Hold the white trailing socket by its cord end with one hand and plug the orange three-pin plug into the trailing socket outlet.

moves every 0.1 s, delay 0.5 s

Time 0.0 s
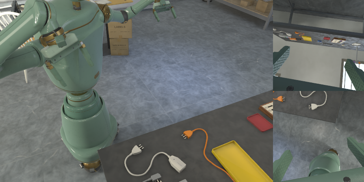C540 R452600392535593492436518426110e375589377 L552621581531550419595494532110e475633629

hold
R500501500 L500501500
R500505500e496500503 L500505500e498502503
R501511500e493501506 L500511500e498505504
R501516500e493506507 L501517500e499511503
R501520500e494511507 L501520499500500500500e499516502
R500524500500500501500e494515507 L500525499500500501500e499521501
R500528500e493517508 L500528500e499525500
R500527500e494519508 L500527500e500526499
R500523500501500500500e496519507 L500523500e501525499
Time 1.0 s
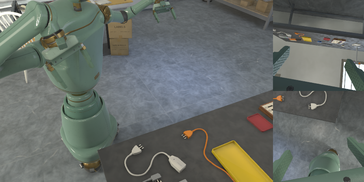C540 R452603392535593492436518426110e374589378 L552624581531550419595494532110e474634629

R500523499e497519507 L500523500e502524499
R500523500e497519507 L500523500e502525498
R500523500e497519507 L500523500e502525498
R499521500e498518507 L500521500e502523498
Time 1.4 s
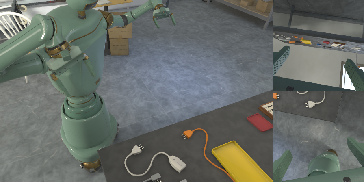C540 R453613392534594492435517426110e371595381 L552635581530550419595494532110e473643630

R499519500e498518507 L499519500e502521499
R499520500e499518507 L499520500e502522498
R500521500e499518507 L500521500e502522498
R500520500e499517508 L500519500e502521498
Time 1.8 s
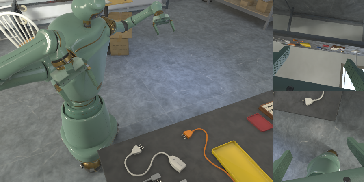C540 R453623392534594492435518426110e370603384 L553645581530550419595494532110e474654629

R500518500e499517508 L500518500e503521498
R499519500e499519508 L499520500e502522498
R499520500e499519509 L499521500e502522498
R499520501e499519509 L499520500e502522498
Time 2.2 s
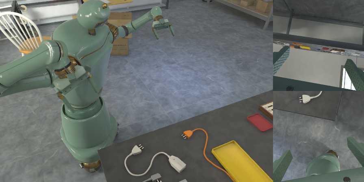C540 R453632392534594492435517426110e369611387 L553654581530550419595494532110e474664629

R499519501e499519509 L500518500e502521498
R499520500e499519510 L499519500e502521498
R499520500e499519511 L499519500e501521498
R499519501e499519511 L499519500e501521498
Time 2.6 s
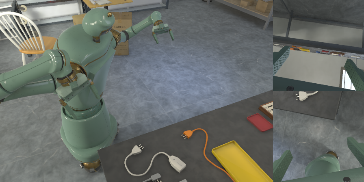C540 R453640392534594492435517426110e368619390 L553662581530550419595494532110e475673628

R499518500e499519512 L499518500e501520498
R499516500e500519513 L499515500e501520498
R498512501500500499500e500516514 L499511501e502517499
R498506501e498509512 L498506501500500499500
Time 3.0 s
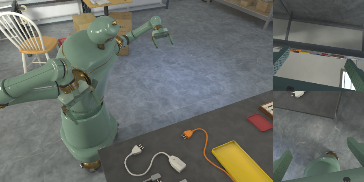C540 R453649392534594492435517426110e367627394 L553670581531550419595494532110e475682627

Re498501507
hold
hold
R500501500
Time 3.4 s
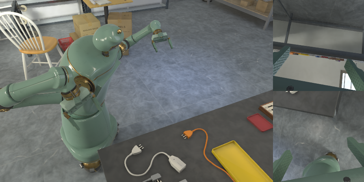C540 R453657392535593492435517426110e367635400 L552678581531550419595494532110e476691626

L500500500
R502500500500499500460 L500500496500501499460
R509501501499497500460e509504483 L502502486500502496460
R517502501499494500460e517505471 L503504473501503493460
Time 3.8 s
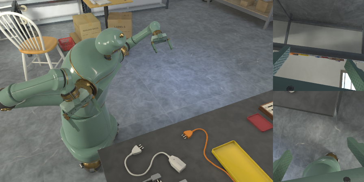C540 R452658392536593492436518426110e367637403 L552679581531550419594493532110e476694626

R526503501499491500500e523500467 L505506459501505490466
R532503502498490499460 L506505450501507488500
R535503502498489499484 L506504447501507487500
R535502501498488499500 L505502446501506486500
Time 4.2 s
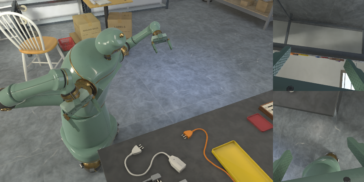C540 R452658392535593492436518425110e367637403 L552679581531550419595493532092e476694626

R535502501499488498500 L504500446501506486500
R535502501499488498500 L503498446501507486500
R535501500498488499500 L503496446501507486500
R535500500498488499500 L504495446501506486500
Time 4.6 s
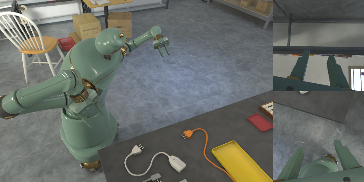C540 R463659393536593494445516418061e376637390 L554682565531547418595480525036e479697624

R535500500498488498500 L503494445501506486500e533460503
R532501500499489498500 L501493449501506487500
R525500500499492498500 L501494462500505490500e526458499
R520499500499494498500 L502495474500503492500e523493489
